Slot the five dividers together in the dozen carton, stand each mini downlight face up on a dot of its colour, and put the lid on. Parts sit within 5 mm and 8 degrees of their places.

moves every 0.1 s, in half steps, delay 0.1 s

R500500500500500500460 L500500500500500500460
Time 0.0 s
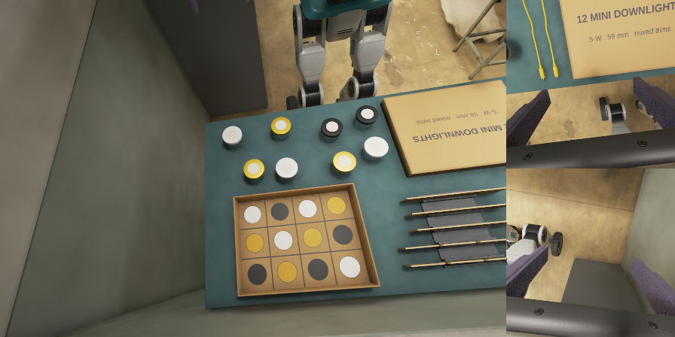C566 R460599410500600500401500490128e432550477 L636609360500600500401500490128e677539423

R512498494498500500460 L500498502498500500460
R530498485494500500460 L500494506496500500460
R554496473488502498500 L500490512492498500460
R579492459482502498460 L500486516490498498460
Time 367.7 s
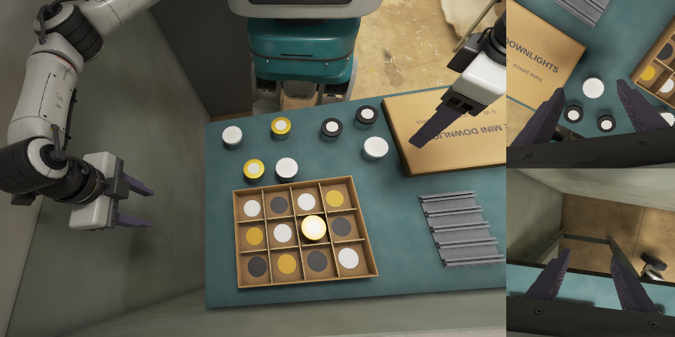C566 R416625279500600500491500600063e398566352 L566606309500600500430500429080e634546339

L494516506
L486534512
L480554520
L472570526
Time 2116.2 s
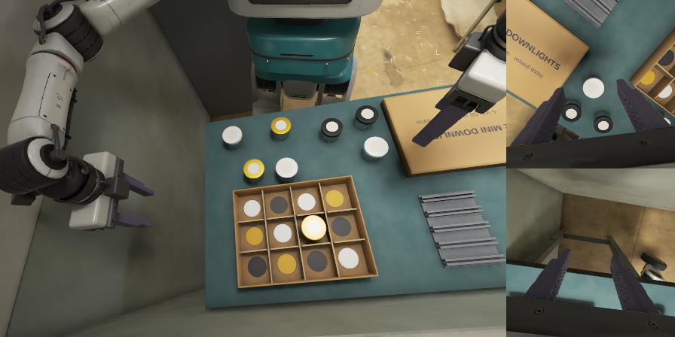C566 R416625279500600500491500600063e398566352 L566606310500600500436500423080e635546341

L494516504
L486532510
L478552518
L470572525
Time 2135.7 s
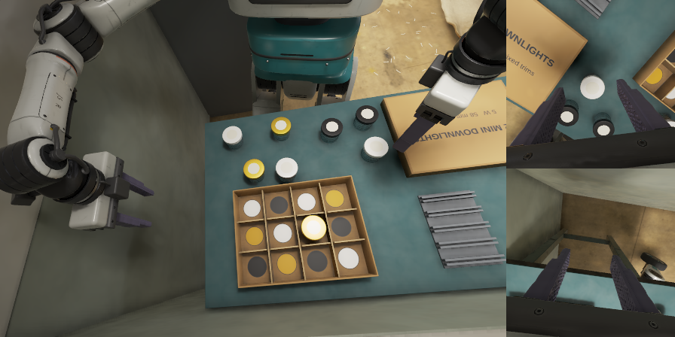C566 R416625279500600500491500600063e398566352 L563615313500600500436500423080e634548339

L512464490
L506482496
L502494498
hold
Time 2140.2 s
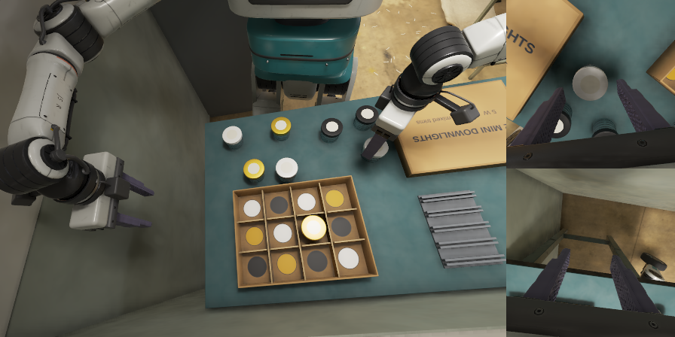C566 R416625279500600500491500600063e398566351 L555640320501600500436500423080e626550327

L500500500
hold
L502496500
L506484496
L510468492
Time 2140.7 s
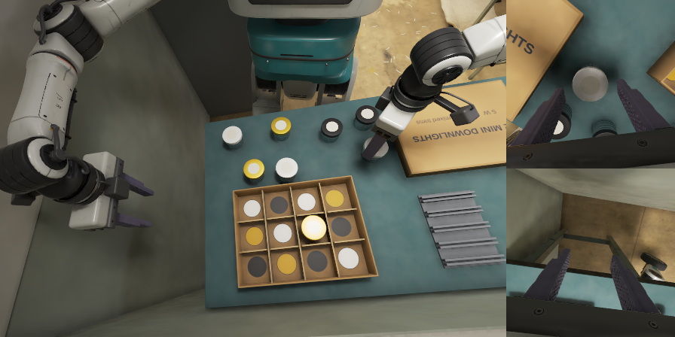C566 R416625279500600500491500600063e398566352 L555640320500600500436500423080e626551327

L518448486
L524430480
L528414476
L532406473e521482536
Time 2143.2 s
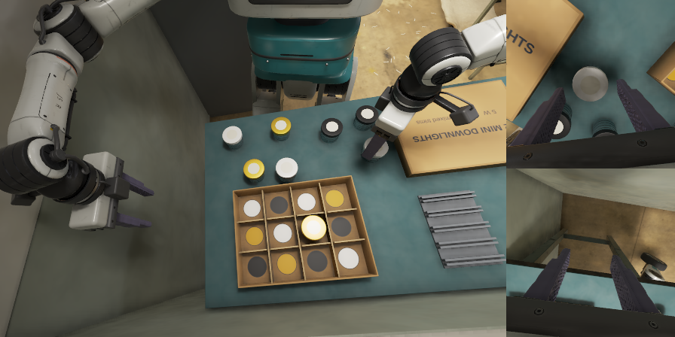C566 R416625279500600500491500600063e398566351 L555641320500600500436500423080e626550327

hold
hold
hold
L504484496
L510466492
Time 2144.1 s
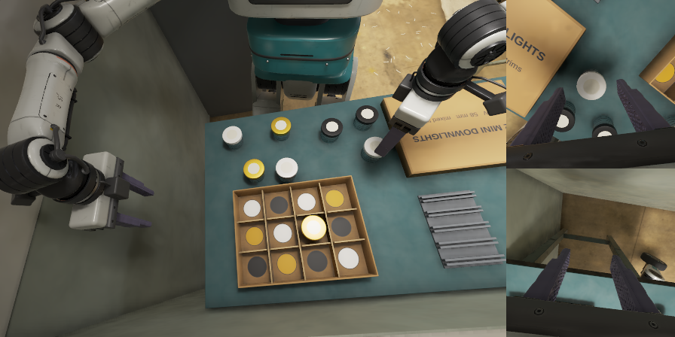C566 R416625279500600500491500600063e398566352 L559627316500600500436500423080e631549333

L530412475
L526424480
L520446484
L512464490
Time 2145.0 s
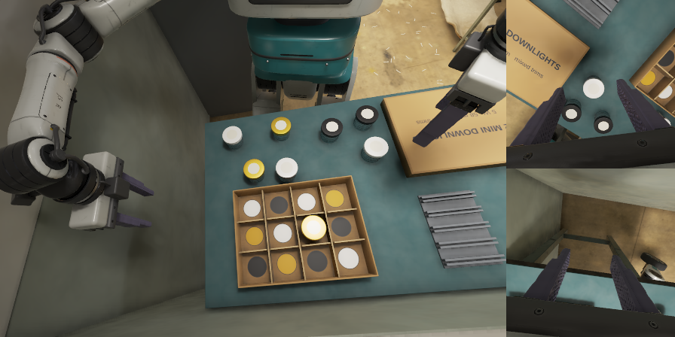C566 R416625279500600500491500600063e398566352 L566606310500600500436500423080e635546340

L486534510
L478554518
L470572525e488502480
L464586529e484502472
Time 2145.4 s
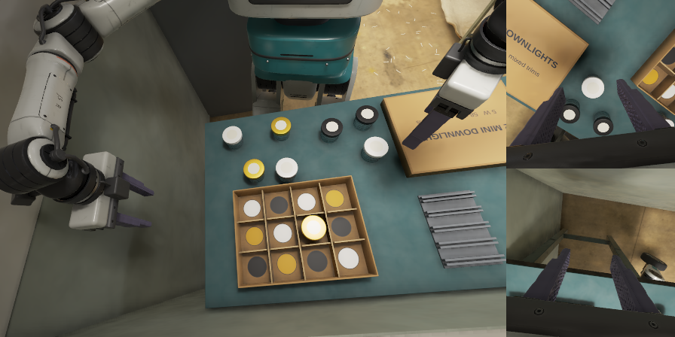C566 R416625279500600500491500600063e398566351 L564613312500600500436500423080e634547338

L464590529e477506464
L470584525e475514462
L478574518e475514466
L488556510e486512478
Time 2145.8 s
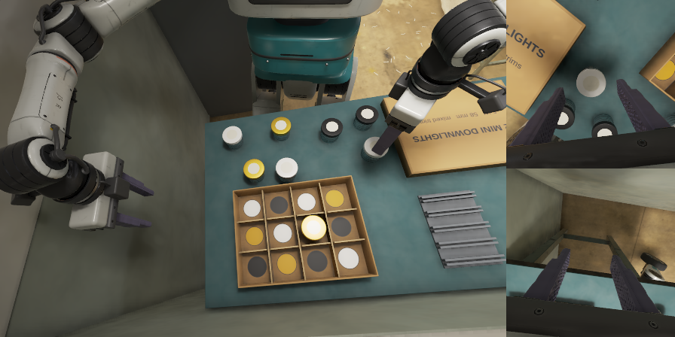C566 R416625279500600500491500600063e398566351 L556632318501600500436501423080e628548331

L496538504
L498520502
hold
hold
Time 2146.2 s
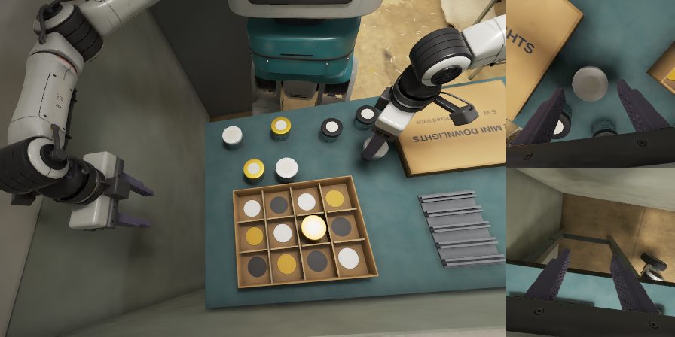C566 R416625279500600500491500600063e398566351 L555641320500600500436500423080e626550327

hold
L506486496
L512468490
L518446484
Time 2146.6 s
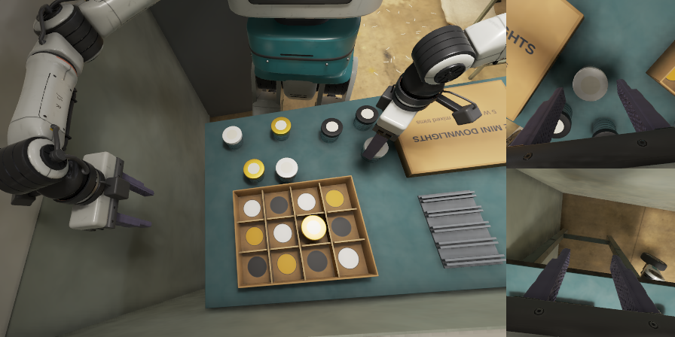C566 R416625279500600500491500600063e398566352 L556639319500600500436500423080e626550328

L524428482
L528414476
L532406473e523484538
L530412475e517484530
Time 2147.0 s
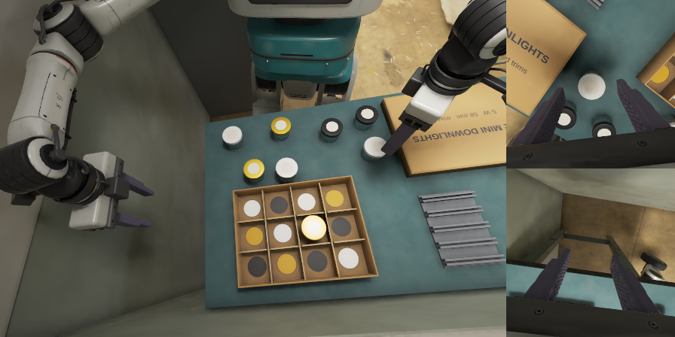C566 R416625279500600500491500600063e398566352 L561622315500600500436500423080e632548335

L526426480e510488520
L518446484e504490510
L512464490e500492504
L506482496e500494502
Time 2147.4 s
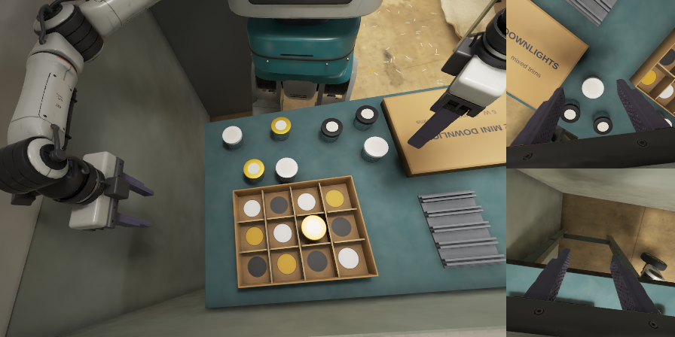C566 R416625279500600500491500600063e398566352 L566607311500600500436500423080e635546340

L502494498
hold
hold
L494516504
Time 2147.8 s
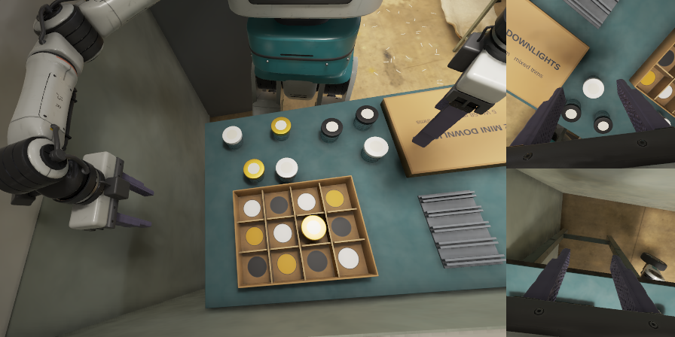C566 R416625279500600500491500600063e398566352 L566606310500600500436500423080e635545340

L486534510
L478554518
L472570524
L466584529
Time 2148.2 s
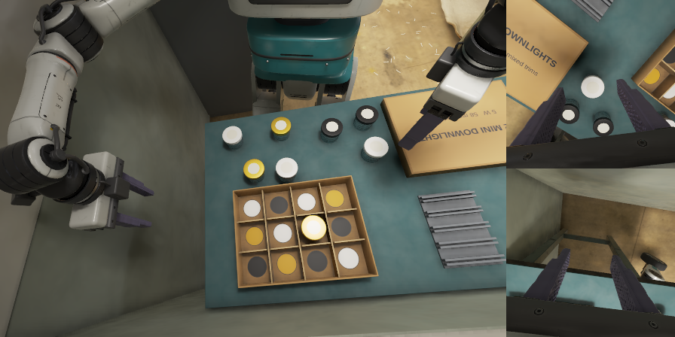C566 R416625279500600500491500600063e398566351 L563615313500600500436500423080e634546339

L464592529e475504464
L472586524e475506466
L480574518e481512470
L488556510
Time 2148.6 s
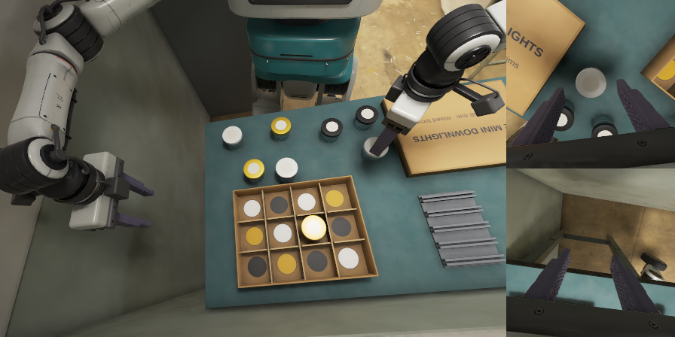C566 R416625279500600500491500600063e398566351 L556634319501600500436501423080e628547331

L494538506
L498520502e504516496
hold
hold
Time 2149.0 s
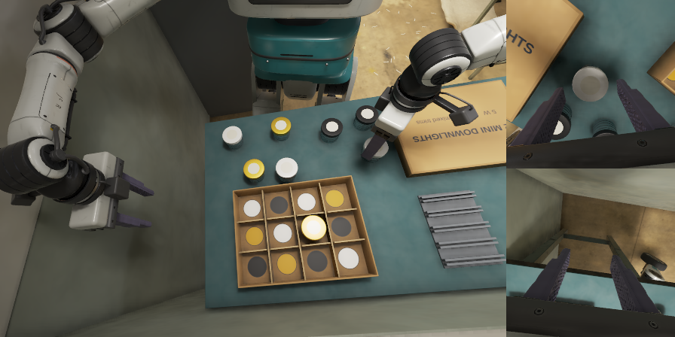C566 R416625279500600500491500600063e398566351 L555641320500600500436500423080e626551327

hold
hold
hold
L504484496
L510466490
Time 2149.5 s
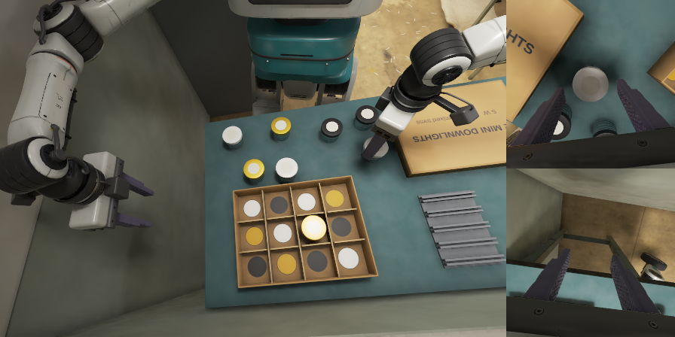C566 R416625279500600500491500600063e398566352 L555641320500600500436500423080e626551327

L518448484
L524430480
L530414475
L532406473
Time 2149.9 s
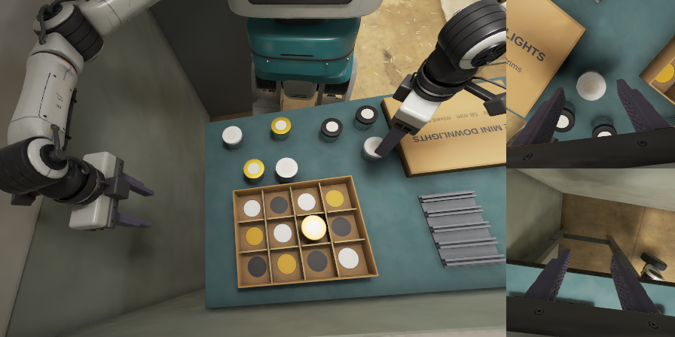C566 R416625279500600500491500600063e398566352 L559627316500600500436500423080e631550333

L530412477e514484528
L526426480e508482520
L518444484
L512464490
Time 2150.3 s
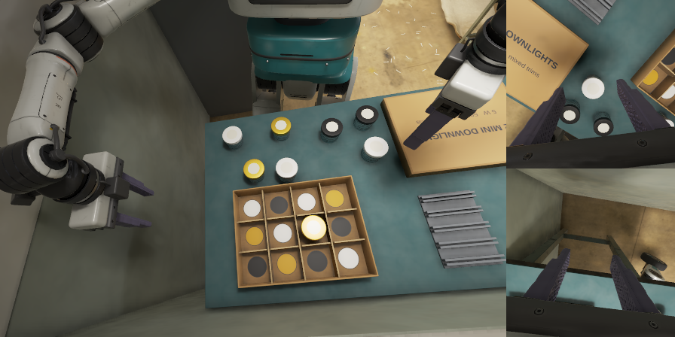C566 R416625279500600500491500600063e398566352 L565609311499600500436500423080e635547340

L506482496
hold
hold
hold
L494516504
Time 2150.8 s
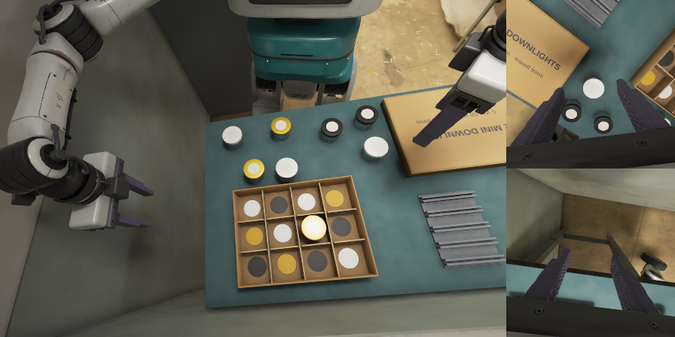C566 R416625279500600500491500600063e398566352 L566606310500600500436500423080e635546340

L486534510
L478554518
L470570525
L466584529e482504472
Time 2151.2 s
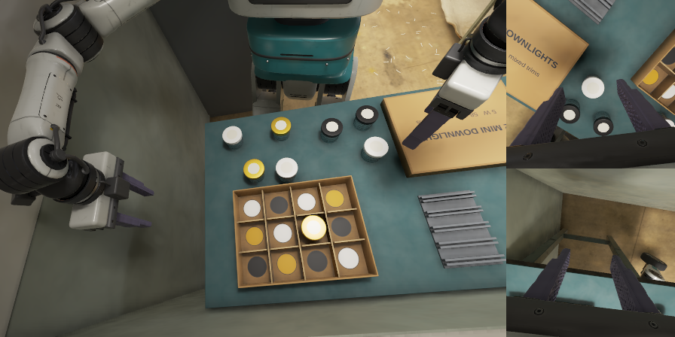C566 R416625279500600500491500600063e398566352 L564613312500600500436500423080e634547338

L464592529e475506464
L470586525e475512464
L478574518e477514468
L488556510e486514478
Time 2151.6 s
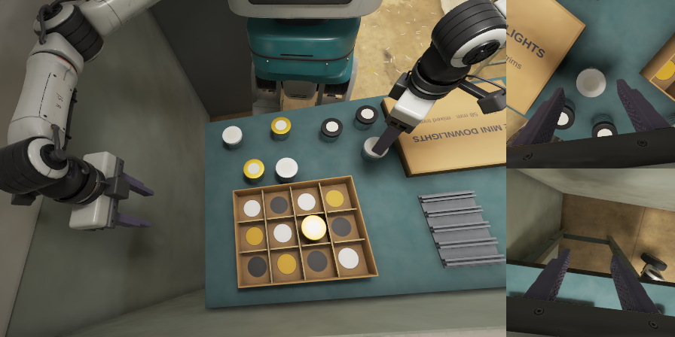C566 R416625279500600500491500600063e398566352 L557632318501600500436501423080e629549331

L494538506e496512488
L498520502e500506496
hold
hold
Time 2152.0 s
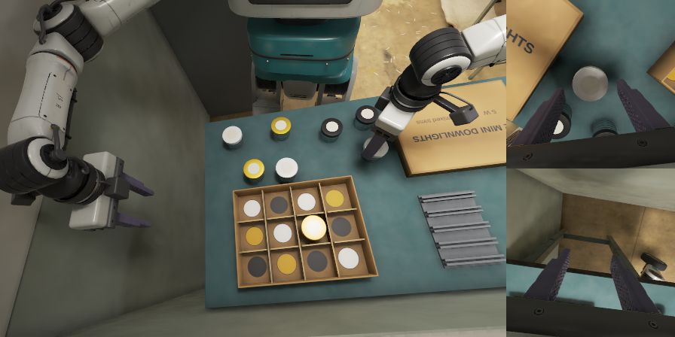C566 R416625279500600500491500600063e398566351 L555641320500600500436500423080e626551327

hold
L504484494
L510466490
L518446486
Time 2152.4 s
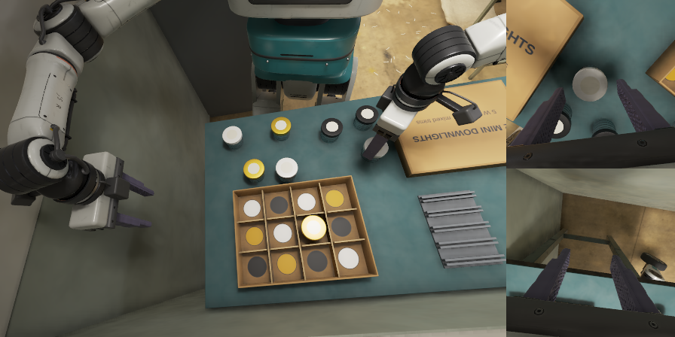C566 R416625279500600500491500600063e398566352 L555638319500600500436500423080e627551328

L524430482
L530414475
L532406473
L530412475e514484528
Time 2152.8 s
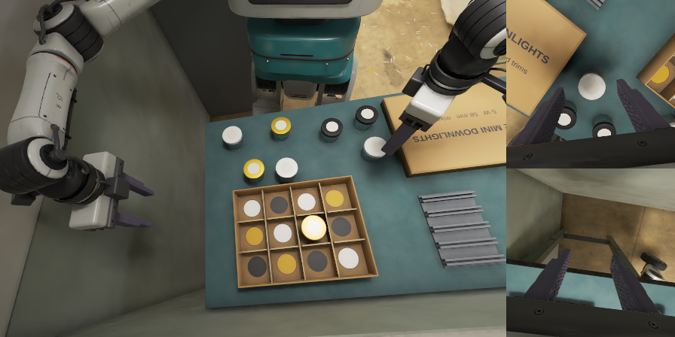C566 R416625279500600500491500600063e398566352 L561622315500600500436500423080e632549335

L526426480e508484520
L518446484e506488512
L512464490
L506482494
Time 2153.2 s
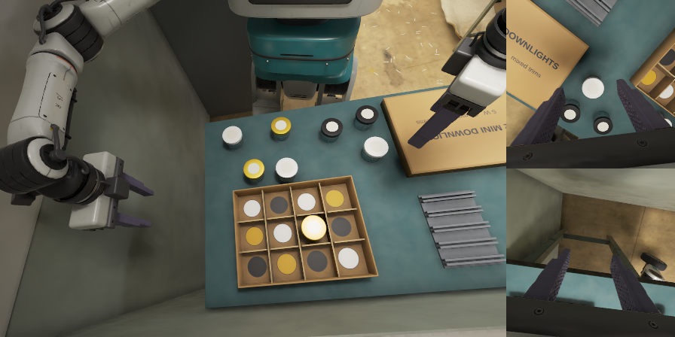C566 R416625279500600500491500600063e398566352 L566607311499600500436500423080e635547340

hold
L500500500
hold
L500502500
L494516504
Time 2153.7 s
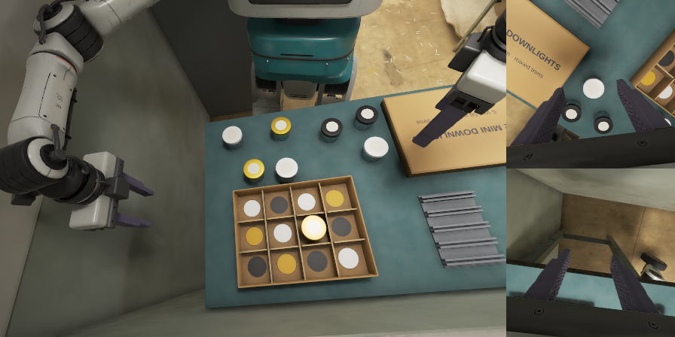C566 R416625279500600500491500600063e398566352 L566606310500600500436500423080e635546340

L486532512
L478552518
L470570525
L466586529e484506472
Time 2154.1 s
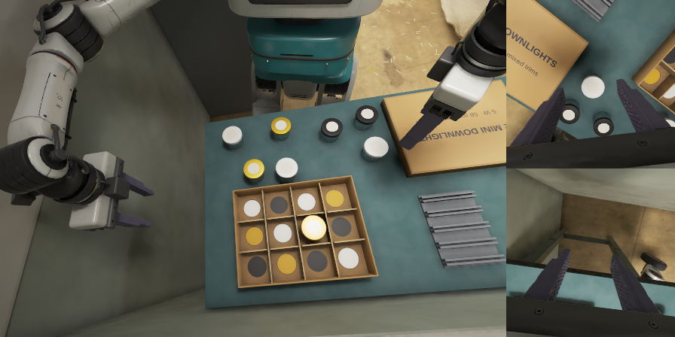C566 R416625279500600500491500600063e398566352 L563615313500600500436500423080e634547338

L464592529e475506464
L470586525e475508464
L478574518
L488556510
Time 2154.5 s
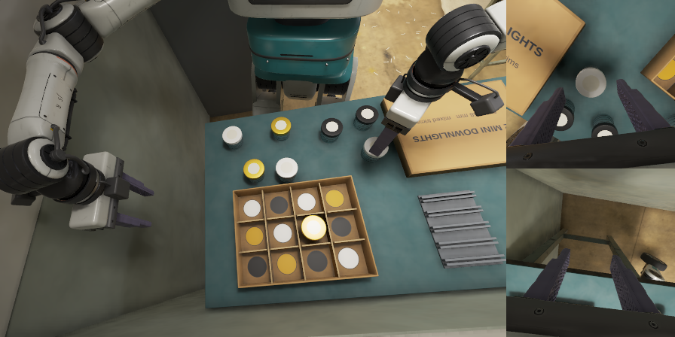C566 R416625279500600500491500600063e398566352 L556634319501600500436501423080e628548331

L494538506
L498520502
hold
hold
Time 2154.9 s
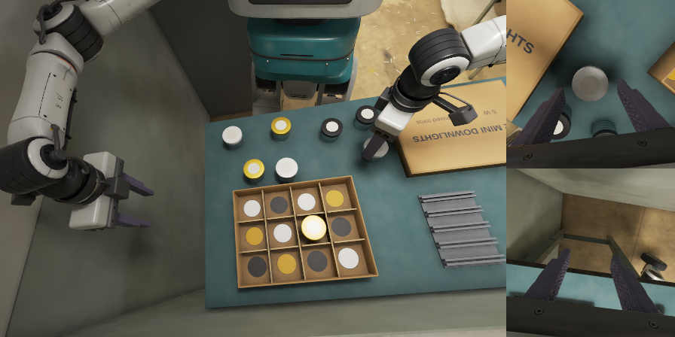C566 R416625279500600500491500600063e398566351 L555641320500600500436500423080e626551327

hold
hold
L506484496
L512466490
L518446486
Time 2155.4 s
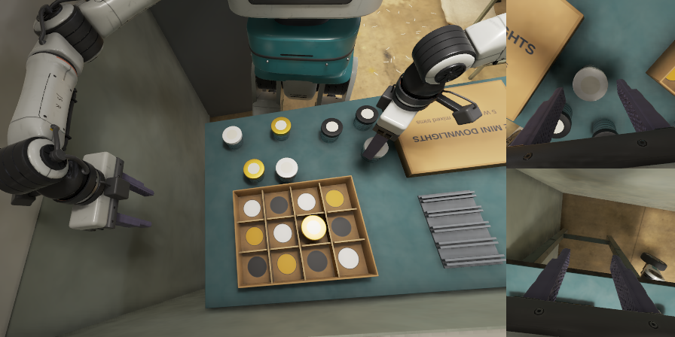C566 R416625279500600500491500600063e398566352 L556638319500600500436500423080e627551328

L524430480
L528414476e529484540
L532406473500500500500e521482538
L530412475
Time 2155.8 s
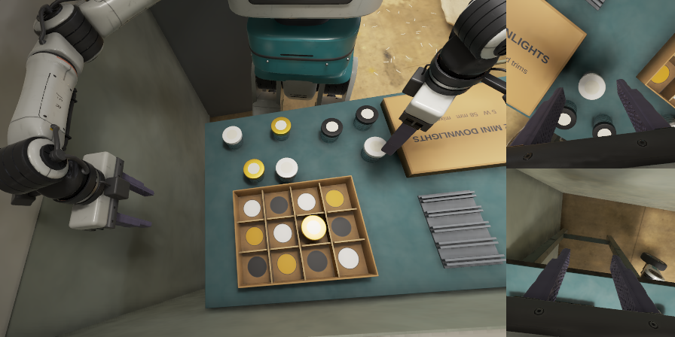C566 R416625279500600500491500600063e398566352 L561622315499600500436499423080e632549335

L526426480
L518446484
L512464490
L506482496
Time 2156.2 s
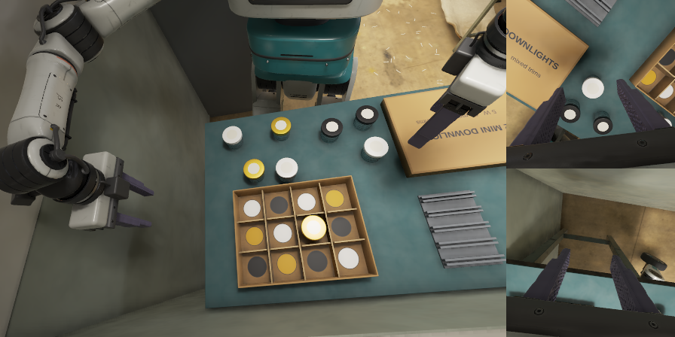C566 R416625279500600500491500600063e398566352 L566607311499600500436499423080e635547340

hold
hold
hold
L494516504
L486532510
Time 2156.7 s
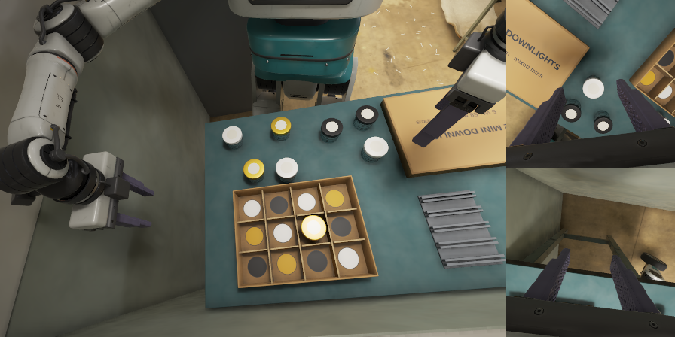C566 R416625279500600500491500600063e398566351 L566606310500600500436500423080e635546341

L478552518
L470570525e488500480
L466586529e482500472
L464592529
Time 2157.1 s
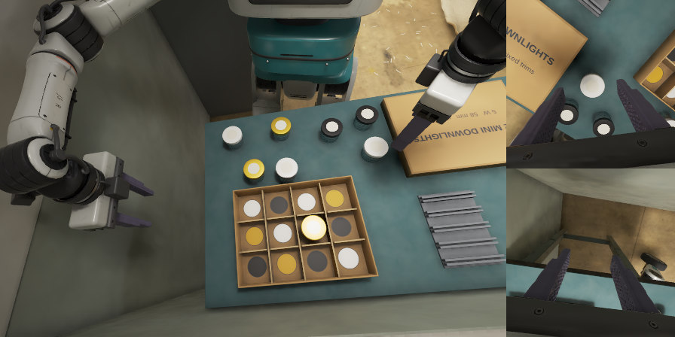C566 R416625279500600500491500600063e398566351 L561619315500600500436500423080e633547337

L470586525
L480574518
L488556510
L494538504
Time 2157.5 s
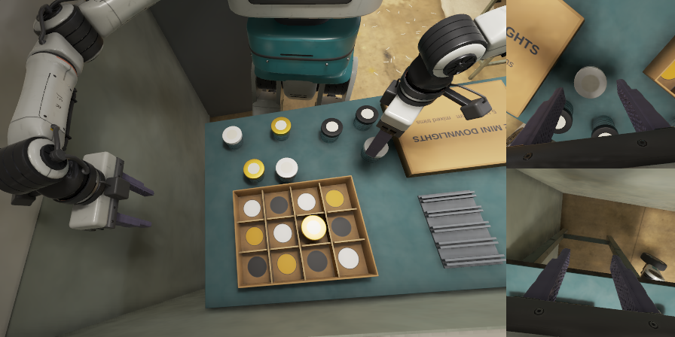C566 R416625279500600500491500600063e398566351 L555637320500600500436500423080e628549329

L498520500
L500506500
hold
hold
hold
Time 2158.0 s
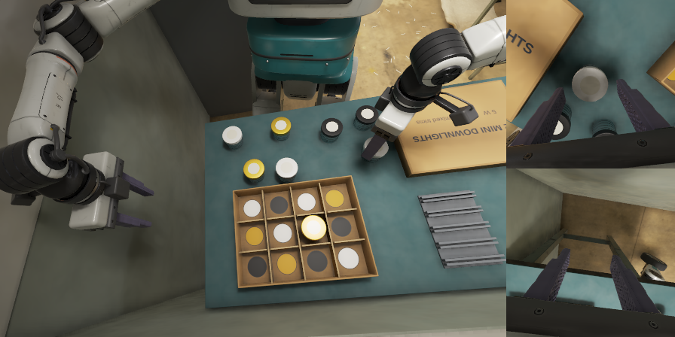C566 R416625279500600500491500600063e398566352 L555641320500600500436500423080e626551327

L504484496
L510466490
L518448486e521484530
L524430482e523482536
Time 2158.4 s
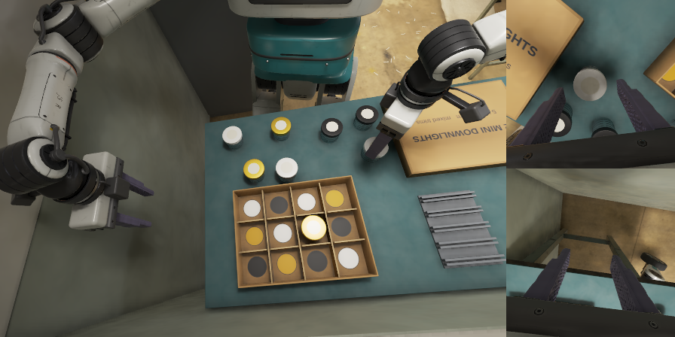C566 R416625279500600500491500600063e398566352 L556636318500600500436500423080e628550329

L530414475e527486540
L532406473
L530412475
L526424480
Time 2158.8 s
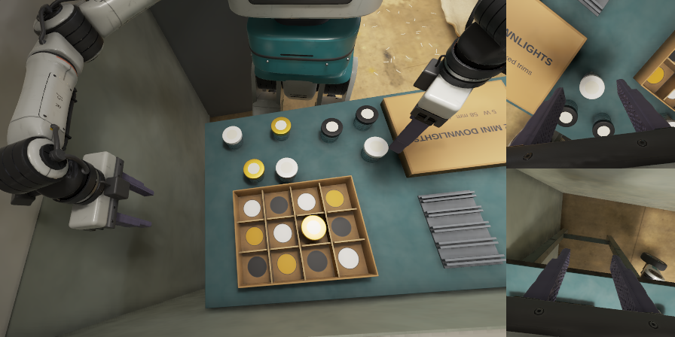C566 R416625279500600500491500600063e398566352 L563617313499600500436499423080e634548338

L520444484
L512464490
L506484496
hold
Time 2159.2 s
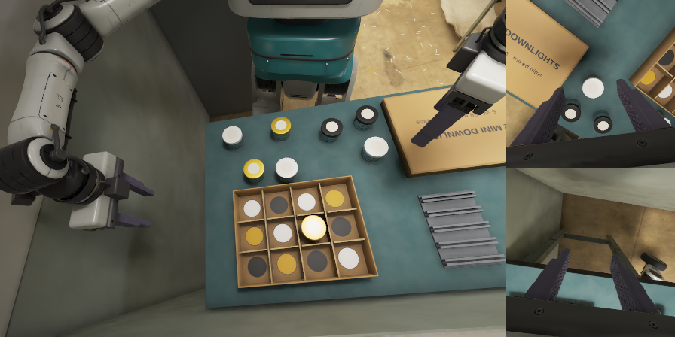C566 R416625279500600500491500600063e398566352 L566606310499600500436500423080e635546340

L500500498
hold
L498502500
L494516506
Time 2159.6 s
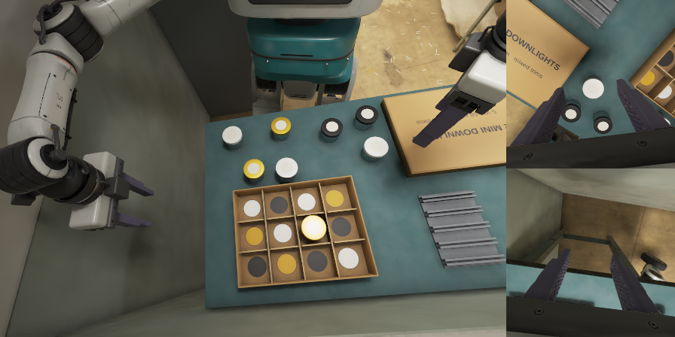C566 R416625279500600500491500600063e398566352 L566606310500600500436500423080e635546340

L486532512
L478552518e492498488
L470570525
L466584527
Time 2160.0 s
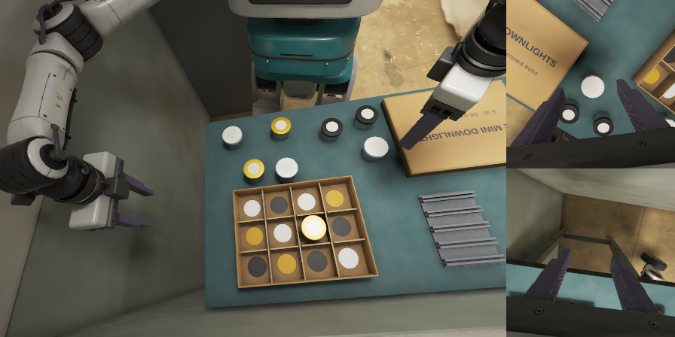C566 R416625279500600500491500600063e398566351 L563615313500600500436500423080e634546339

L464592529
L472586524
L480574518e477510470
L488556510
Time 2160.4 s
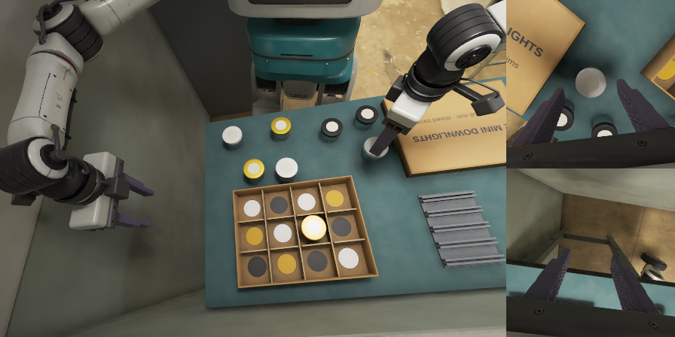C566 R416625279500600500491500600063e398566352 L556634319500600500436500423080e629548331

L494538506
L498520502e498516494
Le504512500
hold
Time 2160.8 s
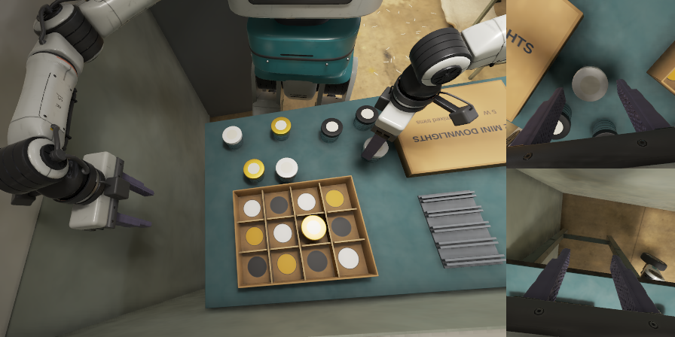C566 R416625279500600500491500600063e398566352 L555641320500600500436500423080e626551327

hold
L504484496
L510466490
L518446484
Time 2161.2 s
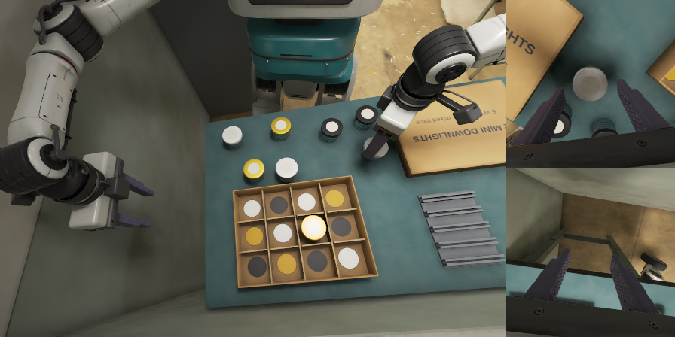C566 R416625279500600500491500600063e398566352 L555638319500600500436500423080e627551328

L524430480
L530414475
L532406473
L530412477e510482526
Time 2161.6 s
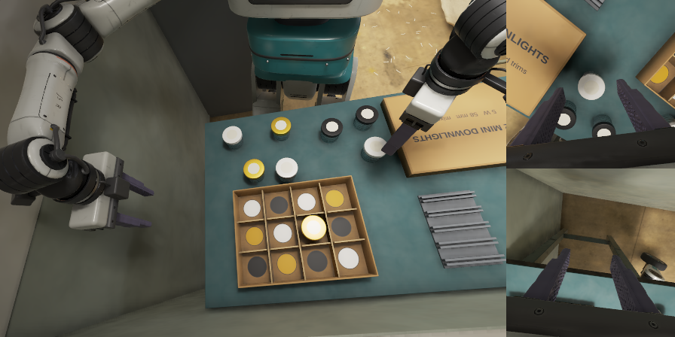C566 R416625279500600500491500600063e398566351 L561622314499600500436499423080e633550335

L526426480e504480518
L518446484
L512464490
L506482496
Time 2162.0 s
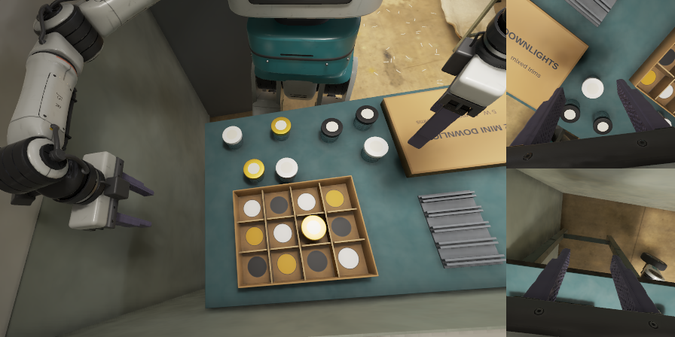C566 R416625279500600500491500600063e398566352 L566607311499600500436499423080e635547340

hold
hold
hold
L494516504
L486534510
